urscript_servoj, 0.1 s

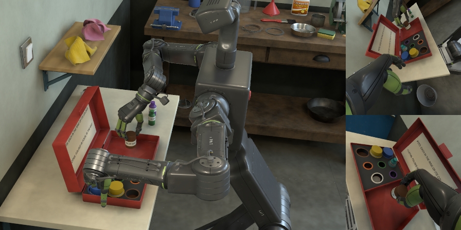R joints 77 28 -88 134 -136 79 -115, 334 19 958, 1 0 -100, 75 67 0, 33, tips 15 22 124, 24 69 126, 7 70 125, -10 43 56, -22 42 51. L joints 55 102 -61 111 129 -66 -69, 321 401 1003, 1 1 -100, -35 94 0, 63, tips 15 -8 125, 24 -85 126, 7 -86 126, -10 -40 66, -22 -39 60. Torso joints 440. Base. Camera -25 1432 1965, 12 -84 -53, -98 -17 5
servoj([1.3359, 0.4869, -1.5386, 2.3386, -2.3659, 1.3755, -2.0012]) # right
rq_move(168) # right
set_thumb([0.015, 0.022, 0.124]) # right
set_index([0.024, 0.069, 0.126]) # right
set_middle([0.007, 0.070, 0.125]) # right
set_ring([-0.010, 0.043, 0.056]) # right
set_little([-0.022, 0.042, 0.051]) # right
servoj([0.9657, 1.7818, -1.0623, 1.9348, 2.2461, -1.1446, -1.2063]) # left
rq_move(89) # left
set_thumb([0.015, -0.008, 0.125]) # left
set_index([0.024, -0.085, 0.126]) # left
set_middle([0.007, -0.086, 0.126]) # left
set_ring([-0.010, -0.040, 0.066]) # left
set_little([-0.022, -0.039, 0.060]) # left
set_torso([0.440])
set_base([0.000, 0.000, 0.0000])

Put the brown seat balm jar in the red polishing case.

servoj([1.3410, 0.3536, -1.5466, 2.2730, -2.3532, 1.3621, -2.0246]) # right
rq_move(208) # right
set_thumb([0.016, 0.039, 0.120]) # right
set_index([0.023, 0.059, 0.123]) # right
set_middle([0.006, 0.061, 0.122]) # right
set_little([-0.021, 0.042, 0.051]) # right
servoj([0.9658, 1.7822, -1.0624, 1.9357, 2.2464, -1.1440, -1.2057]) # left
rq_move(88) # left
set_thumb([0.015, -0.007, 0.125]) # left
set_little([-0.021, -0.039, 0.060]) # left
set_base([0.000, 0.000, 0.0001])
